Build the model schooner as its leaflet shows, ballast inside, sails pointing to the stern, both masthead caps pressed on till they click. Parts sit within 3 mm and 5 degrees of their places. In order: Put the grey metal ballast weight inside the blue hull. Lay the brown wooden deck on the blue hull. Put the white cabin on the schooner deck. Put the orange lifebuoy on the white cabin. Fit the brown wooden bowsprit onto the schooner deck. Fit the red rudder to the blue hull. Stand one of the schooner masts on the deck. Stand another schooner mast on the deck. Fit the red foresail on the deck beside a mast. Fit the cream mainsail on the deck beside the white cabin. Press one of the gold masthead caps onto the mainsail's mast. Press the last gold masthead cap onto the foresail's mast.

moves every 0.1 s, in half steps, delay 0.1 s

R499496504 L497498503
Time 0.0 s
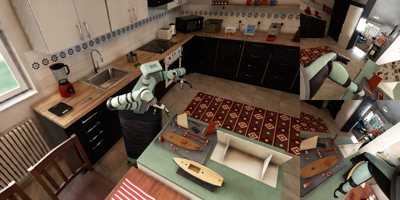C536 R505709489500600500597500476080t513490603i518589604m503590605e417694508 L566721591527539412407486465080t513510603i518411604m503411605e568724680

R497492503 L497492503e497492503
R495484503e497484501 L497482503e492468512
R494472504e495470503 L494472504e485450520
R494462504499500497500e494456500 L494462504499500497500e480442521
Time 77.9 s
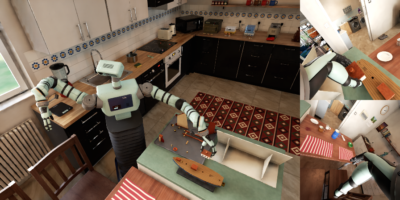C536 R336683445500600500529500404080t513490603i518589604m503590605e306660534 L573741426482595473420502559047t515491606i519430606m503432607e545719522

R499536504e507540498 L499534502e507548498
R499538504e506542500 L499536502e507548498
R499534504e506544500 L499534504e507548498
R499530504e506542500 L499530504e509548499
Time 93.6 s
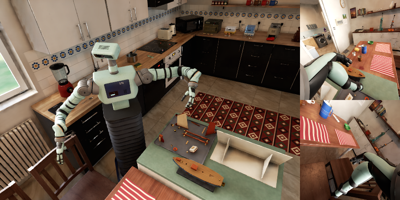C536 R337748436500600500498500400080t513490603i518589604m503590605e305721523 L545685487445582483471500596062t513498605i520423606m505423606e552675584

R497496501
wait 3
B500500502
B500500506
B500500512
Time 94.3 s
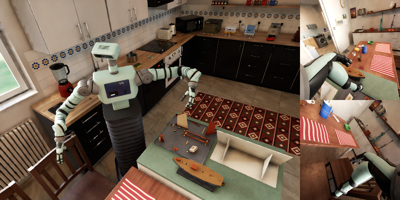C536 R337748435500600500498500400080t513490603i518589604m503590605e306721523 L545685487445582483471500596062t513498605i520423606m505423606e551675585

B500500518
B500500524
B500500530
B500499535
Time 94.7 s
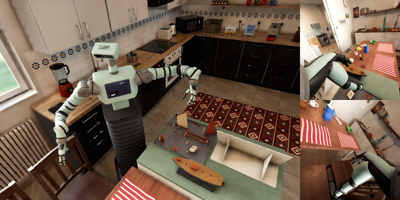C536 R345748430500600500504500400080t513490603i518589604m503590605e308721515 L549685495446582480465500594062t513498605i520423606m505423606e549675595

B500499541
B500500547
B500500551
B500499556
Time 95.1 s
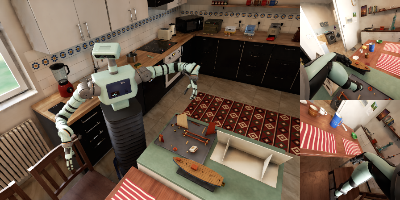C536 R359748423500600500516500401080t513490603i518589604m503590605e312721504 L555685510449582474454500589062t513498605i520423606m505423606e544675607

B501499561
B501500565
B500500568
B500499571
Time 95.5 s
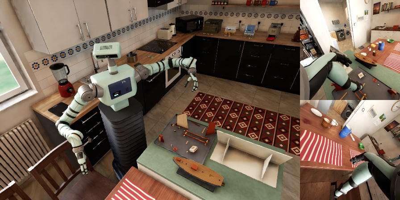C536 R387748413500600500536500407080t513490603i518589604m503590605e327721480 L561685539456582463437500577062t513498605i520423606m505423606e528675635

B500499575
B500499577
B500499579
B500500582
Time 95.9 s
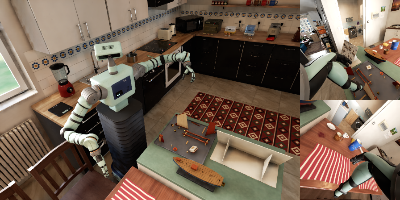C536 R416748409500600500554500416080t513490603i518589604m503590605e341721464 L560685567464582455423500563062t513498605i520423606m505423606e511675652

B500500583
B501499583
B501499584
B500499585
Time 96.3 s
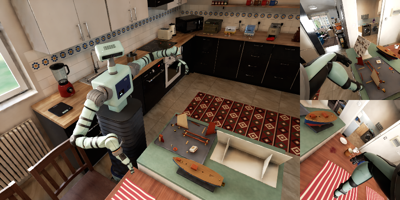C536 R457747414500600500576500435080t513490603i518589604m503590605e373721444 L551685607478582447408500539062t513498605i520423606m505423606e476675676

B500499584
B500499583
B500500581
B500500580
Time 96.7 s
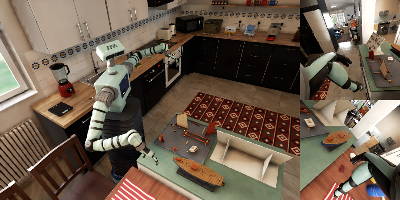C536 R491748428500600500590500456080t513490603i518589604m503590605e402721435 L532685638492582443401500514062t513498605i520423606m505423606e442675686

B500499578
B501499575
B501499571
B500499568
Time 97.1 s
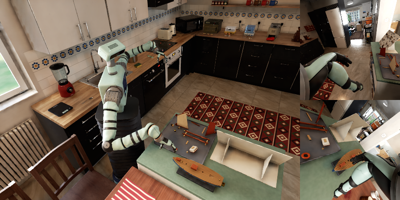C536 R519747448500600500598500478080t513490603i518589604m503590605e429721434 L509685662506582443400500490062t513498605i520423606m505423606e411675687

B500500565
B500500561
B500500556
B500499552
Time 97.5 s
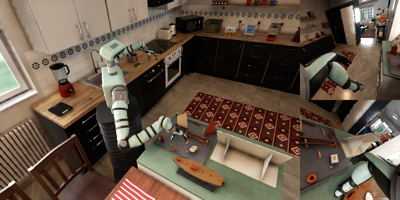C536 R535748466500600500600500496080t513490603i518589604m503590605e447721437 L489685676516582445404500473062t513498605i520423606m505423606e391675685

B500499547
B500500542
B500500536
B500500530
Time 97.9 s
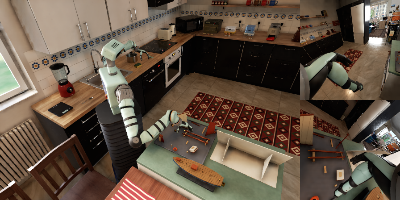C536 R546748484500600500599500510080t513490603i518589604m503590605e463721442 L470685684524582448409500459062t513498605i520423606m505423606e372675679

B500500525
B500500519
B500499513
B500500506
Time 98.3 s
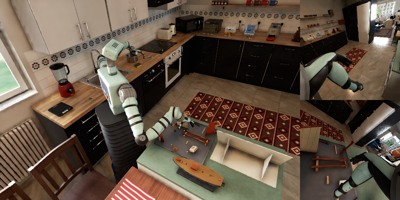C536 R552747495500600500598500519080t513490603i518589604m503590605e473721446 L458685688528582450412500452062t513498605i520423606m505423606e361675674

hold
hold
hold
R495502496500502500500t500505501i500495501m500494500
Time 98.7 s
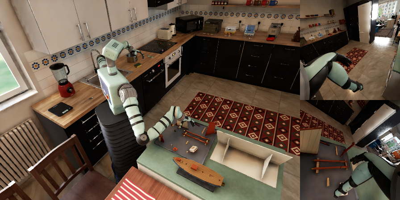C536 R552748496500600500598500519080t513490603i518589604m503590605e473721447 L457685688528582450413500451062t513498605i520423606m505423606e361675674

R489508490500506500500t500511501i500489501m500489500
R477518480500510500500t500511501i500487501m500488500
R467528472500514500500t500512500i500489500m500488500
R457538464500518500500t500511500i500489500m500488500
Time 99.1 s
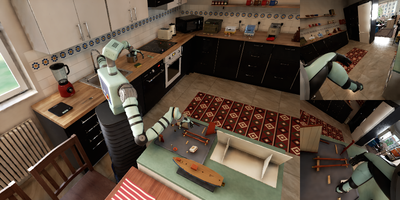C536 R549751493500600500599500514064t513501605i518576606m504578605e466723446 L458685689528582450413500451062t513498605i520423606m505423606e361675674

R449546457500522500500t500502500i500499500m500499500
R445552452500526500500t500513499i500492499m500496499
R443552451500526500500t500504500i500497500m500496500
R448550455499524502500t500503500i500497500
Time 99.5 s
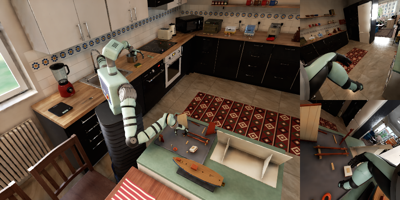C536 R537762484501600500600499496045t513512604i518568605m504571605e448726446 L457685688528582450413500451062t513498605i520423606m505423606e361675674

R454550461499520502500t500507499i500494499m500497500
R466546469500516500500t500499500i500499500m500499500
R474542476500512500500t500498500i500501500
R486536487500508500500
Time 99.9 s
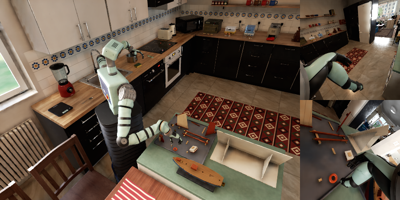C536 R528773476500600500598500482038t513514604i518564605m504567605e437728449 L457685688528582450413500451062t513498605i520423606m505423606e361675674

R496530494
R501520498
R500512500
R500506500
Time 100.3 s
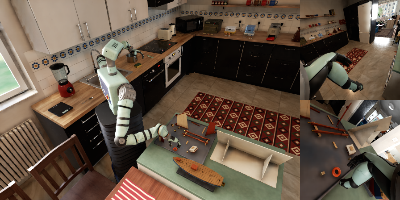C536 R527778475500600500598500480042t513512604i518566605m504567605e435729451 L457685688528582450413500451062t513498605i520423606m505423606e361675674

hold
hold
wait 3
R503498499
hold
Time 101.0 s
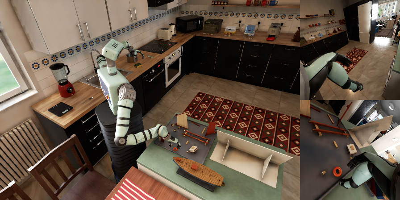C536 R527779475500600500598500480042t513512604i518566605m504567605e435729451 L457685688528582450413500451062t513498605i520423606m505423606e361675674

R502498501
hold
hold
R505498497500498500500t500497500i500503500m500503500
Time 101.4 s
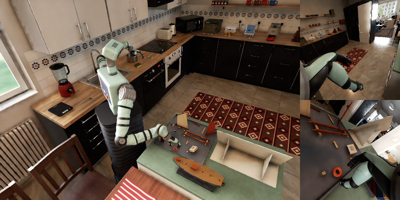C536 R527779475500600500598500480042t513512604i518566605m504567605e436729451 L457685688528582450413500451062t513498605i520423606m505423606e361675674

R510496497502494501500t500492500i500509500m500508500
R518494496504488501500t500488500i500513500m500512500
R529494495506482502500t500490500
R538492494509474503500
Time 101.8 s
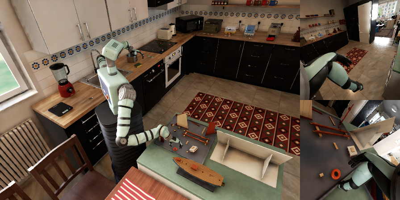C536 R531779474499600503599501488064t513501605i518578605m504578605e440726447 L457685689528582450413500451062t513498605i520423606m505423606e361675674

R544490494511470504500
R547490493511468504500
R549488491511466504500
R551486492511466504500
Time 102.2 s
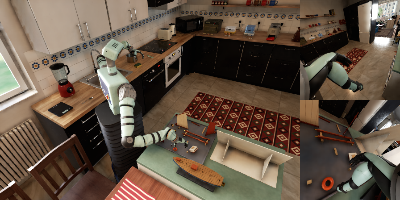C536 R539777473495599509599504510068t513499604i518580605m504579605e450719440 L457685688528582450413500451062t513498605i520423606m505423606e361675674

R551488492511468504500
R549488491511468504500
R549486491512468502500
R549486491512466502500
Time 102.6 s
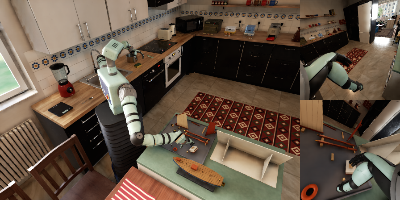C536 R552775472488598516593505538068t513499604i518580605m504579605e470708436 L458685688528582450413500451062t513498605i520423606m505423606e361675674

R549488493510466501500
R546490495509470503500
R541492497509472503500
R535492497508476503500
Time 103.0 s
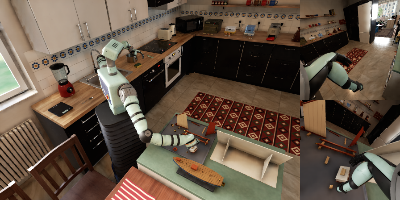C536 R562773470482596520581503559068t513499604i518580605m504579605e483711444 L458685688528582450413500451062t513498605i520423606m505423606e361675674

R528496497506480502500
R522500499504484501500
R512504502504488501500
R503508503
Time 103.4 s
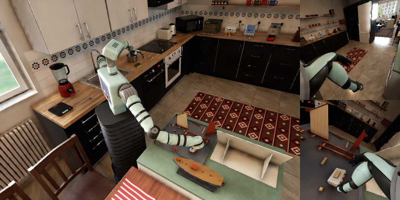C536 R567773470478595522573501568068t513499604i518580605m504579605e491712449 L458685688528582450413500451062t513498605i520423606m505423606e361675674

R497508501
R496504501
hold
hold
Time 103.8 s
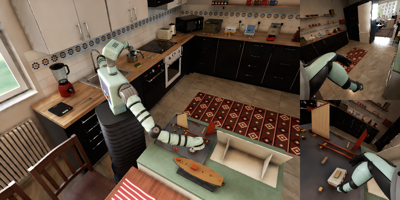C536 R567775471477595522572501569068t513499604i518580605m504579605e493713452 L458685688528582450413500451062t513498605i520423606m505423606e361675674

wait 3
R498496499
hold
hold
R496502501501500498500
R495512503
R492524506
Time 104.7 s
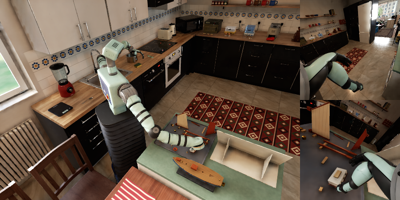C536 R566776471478595522572501569068t513499604i518580605m504579605e492714452 L458685688528582450413500451062t513498605i520423606m505423606e361675674

R489532507
R489532507500498500500
R492526506
R494518504
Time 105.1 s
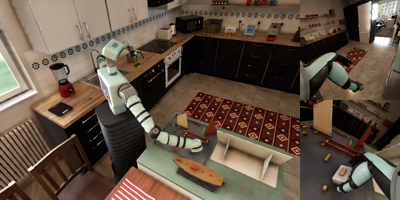C536 R564783472478595522572500570068t513499604i518580605m504579605e492717455 L458685688528582450413500451062t513498605i520423606m505423606e361675674

R495510503
R497502501
hold
hold
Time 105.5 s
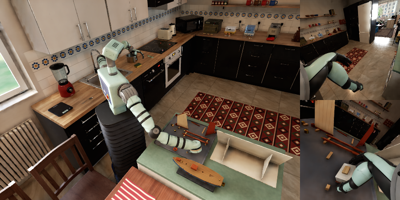C536 R564786473478595522572501570068t513499604i518580605m504579605e492718456 L458685688528582450413500451062t513498605i520423606m505423606e361675674

Rt501506500i500493500m500494500
Rt503519500i500484500m500487500
Ri500484500
Ri500488500m500489500
Rt502517499i500487499m500489500
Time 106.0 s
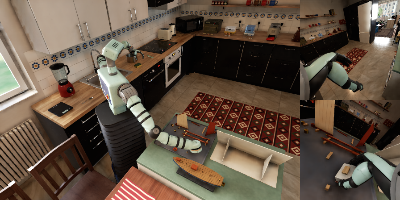C536 R564786473478595522572501570048t515509605i518569606m504570605e492718456 L458685688528582450413500451062t513498605i520423606m505423606e361675674

Rt502521498i500487499m499489500
Rm499489499
Rt500522497
hold
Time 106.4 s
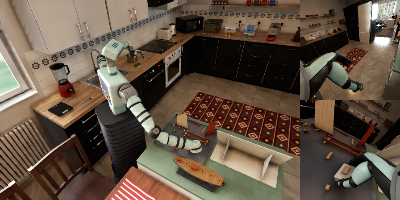C536 R564785473478595522572501570046t517508605i518568606m503567607e492718456 L458685688528582450413500451062t513498605i520423606m505423606e361675674

Rt499521497
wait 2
R498492499
R498486499
R498474499499502497500
